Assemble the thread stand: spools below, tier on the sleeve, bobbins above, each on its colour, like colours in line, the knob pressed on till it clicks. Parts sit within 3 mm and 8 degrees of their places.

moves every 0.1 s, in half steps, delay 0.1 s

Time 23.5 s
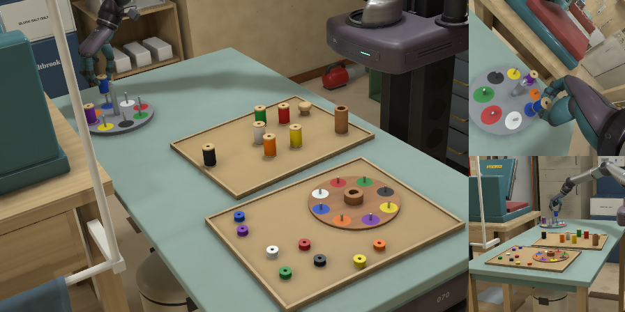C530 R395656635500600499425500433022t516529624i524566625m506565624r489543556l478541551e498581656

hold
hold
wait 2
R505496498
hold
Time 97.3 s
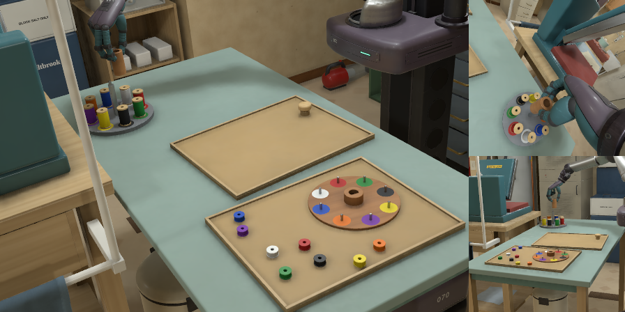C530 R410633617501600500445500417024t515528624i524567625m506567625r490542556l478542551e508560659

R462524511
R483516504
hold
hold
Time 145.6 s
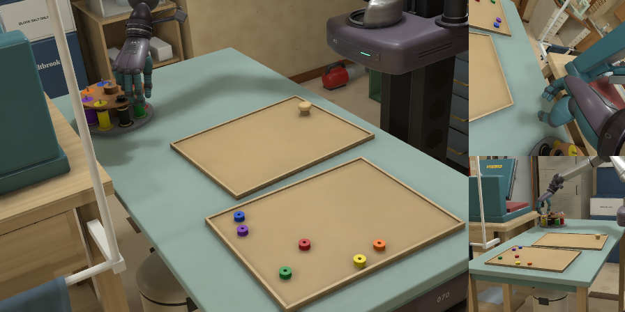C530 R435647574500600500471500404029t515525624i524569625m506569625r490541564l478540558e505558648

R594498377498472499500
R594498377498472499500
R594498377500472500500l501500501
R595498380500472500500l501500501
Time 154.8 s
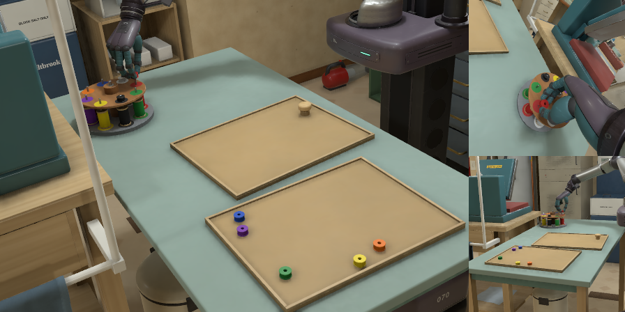C530 R419651629501600500460500408014t515533624i524562625m505562625r489543556l478541551e509571669

R502498501
R502498501500500500500
hold
R503498499
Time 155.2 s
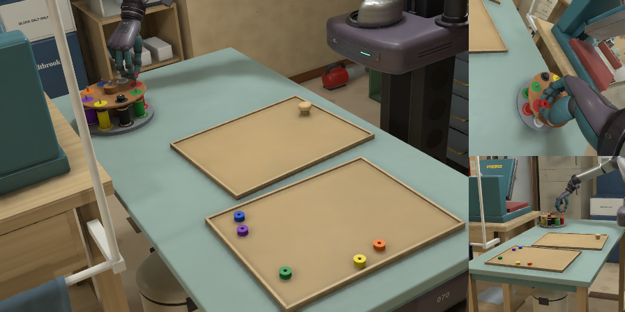C530 R419651629500600500459500409014t515533624i524562625m505562625r489543556l478541551e509571670

hold
R501500496
R501504496
hold
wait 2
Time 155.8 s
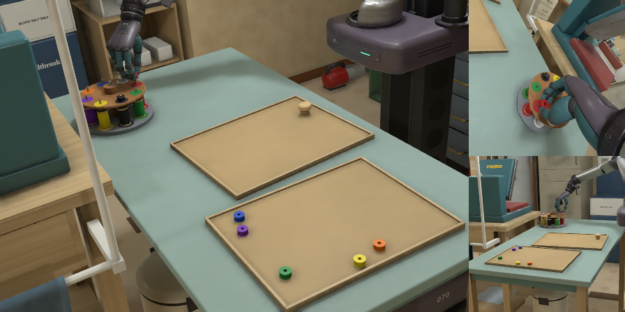C530 R418652629500600500459500409014t515533624i524562625m505562625r489543556l478541551e509571669

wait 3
R505498498
hold
hold
R503498499t500510497i498494498m501494497
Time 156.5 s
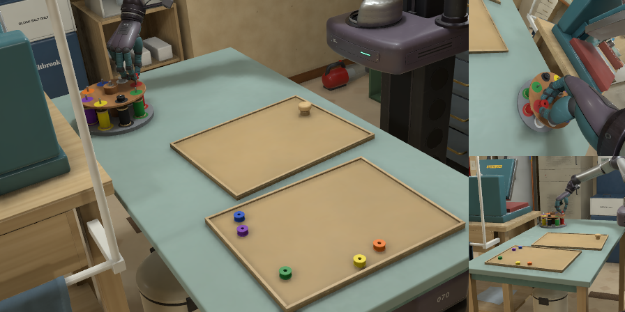C530 R419652628500600500459500409014t515533624i524562625m505562625r489543556l478541551e509571670

hold
hold
R503500499
R501502498
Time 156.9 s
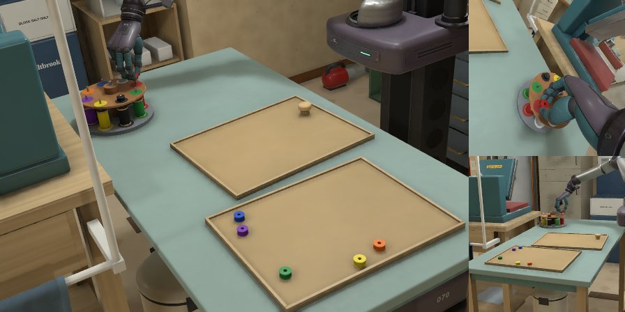C530 R419652628500600500459500409014t515532624i523562625m507562625r489543556l478541551e509571669

R501506498
R501508498
R503512499
R503512499
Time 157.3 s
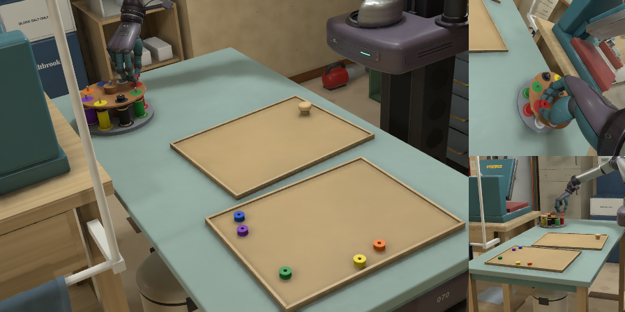C530 R418653628500600500459500409015t515532624i523562625m507561625r489543556l478541551e508572669

R503514499
R503494499
hold
hold
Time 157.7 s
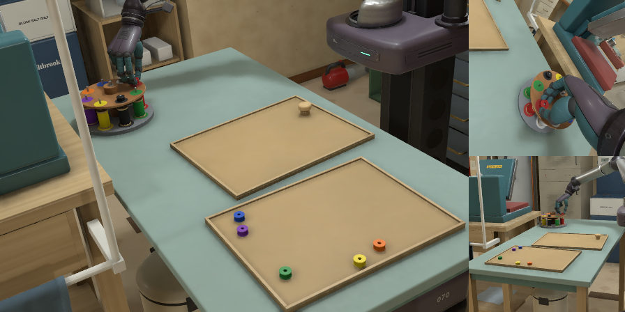C530 R418655628500600500459500409015t515532624i523562625m507561624r489543556l478541551e508573669

hold
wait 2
R502490501
R502484501
R502484501
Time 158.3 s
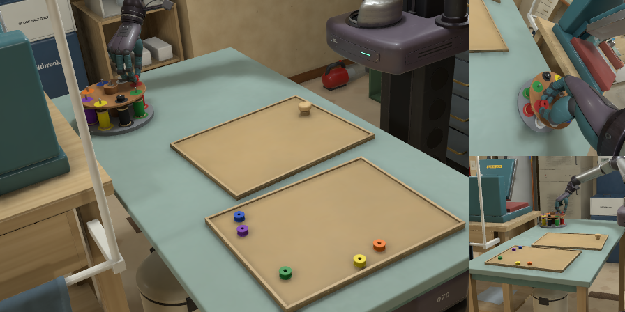C530 R418653628500600500459500409015t515532624i523562625m507561624r489543556l478541551e508572669

hold
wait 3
R503500499
R503502497
R503504497
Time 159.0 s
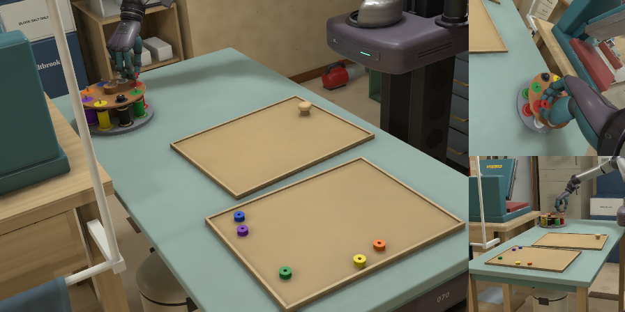C530 R418652628500600500459500409015t515532624i523562625m507561624r489543556l478541551e509571669

R503504499
R503508499
R502510501
R503512499
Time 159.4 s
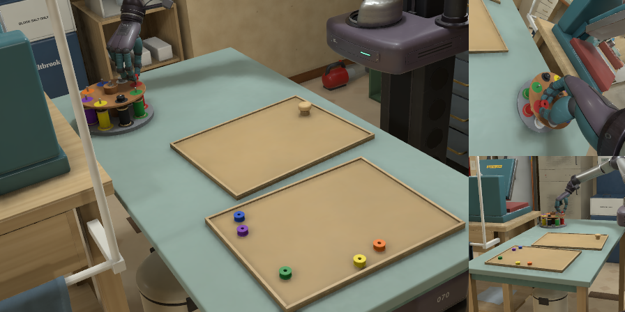C530 R418653628500600500459500409015t515532624i523562625m507561624r489543556l478541551e508571669

R503514499
R503514497
R503514497
R503510497
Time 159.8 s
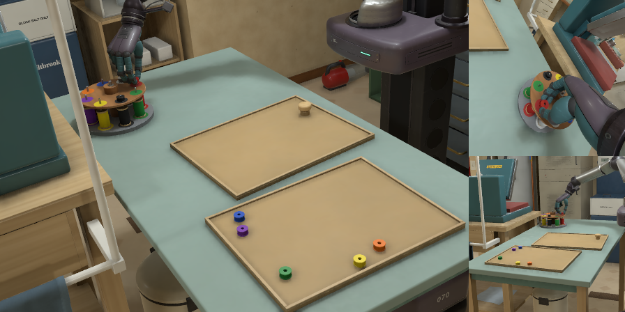C530 R418655628500600500459500409015t515532624i523562625m507561624r489543556l478541551e508573669

R503506499
hold
hold
hold
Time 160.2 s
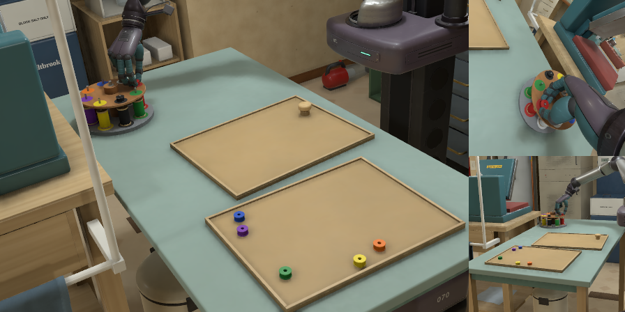C530 R419657628500600500459500409015t515532624i523561625m507561624r489543556l478541551e508573669

hold
Rt500510498i500496499m499496499
R503496499t500504499i500499499m500498499
Rt500499500i500501500m500501500
R503492499t500497500i500503500m501503500
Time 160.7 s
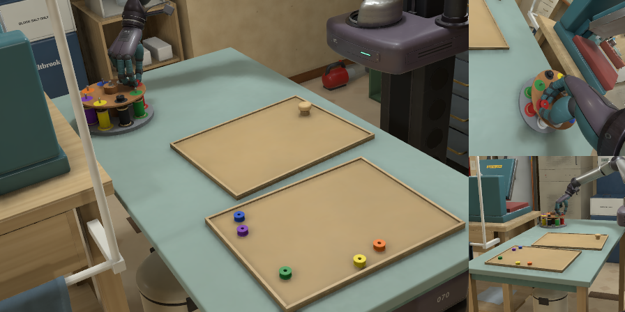C530 R419657628500600500459500409016t515531624i524562625m506562625r489543556l478541551e508573669

R504474495t500495500i500505500m500505500
R509452486500498500500t500494500i500506500m500506500r500499502l500499503
R524444454500494500500t500496500r500498506
R542450418500492500500m500502501r500499504l501498506
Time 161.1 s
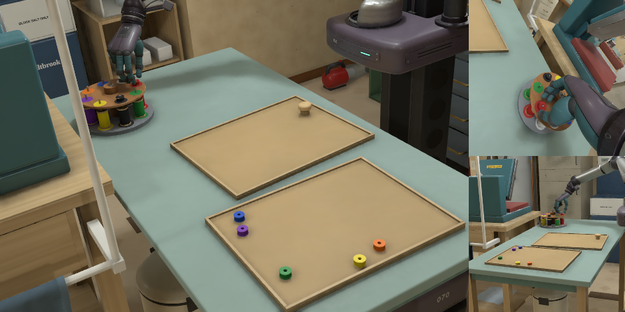C530 R420651626500600500460500408028t515525624i524568625m507568625r490542558l478541553e509570669

R556466386500490500500r500499503
R564480372500488500500r501498504l500500503
R568490367500488500500l500500502
R568496367500488500500
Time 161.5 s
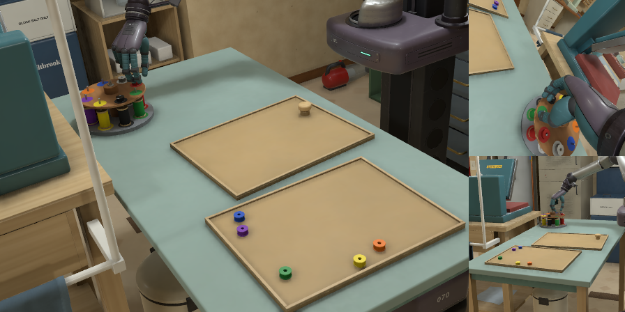C530 R428647607500600500466500406029t515525624i524569625m507568625r490539563l478540558e510561664

R568496367500488500500r500501503l501499502
R567498369500488500500
R568498367500488500500
R569498370500488500500
